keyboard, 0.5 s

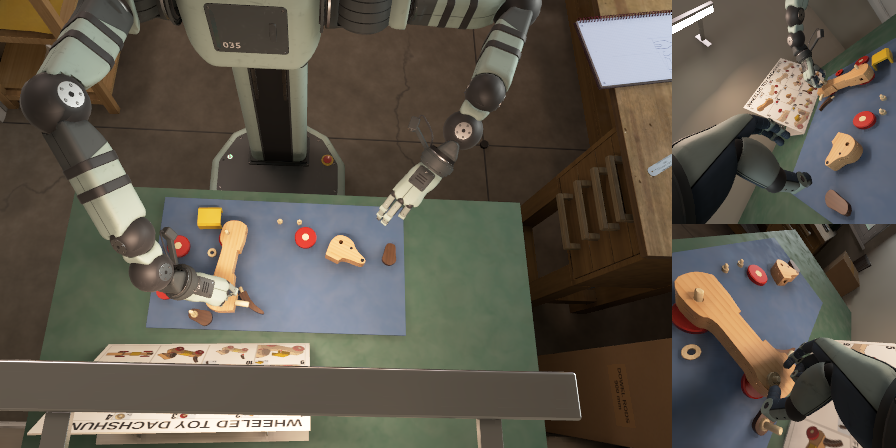R -193 996 186, -16 99 2, 98 16 -14, 18, tips 14 18 90, 14 60 92, 5 37 62, -9 34 55. L 166 881 334, -23 94 -24, 61 33 72, 52, tips 13 -7 105, 20 -71 106, 5 -71 105, -8 -34 55. Base. Camera 1065, 6 95 32, 100 -6 0

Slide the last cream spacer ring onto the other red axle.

R> a8 r13 w40 k1 e21 l2
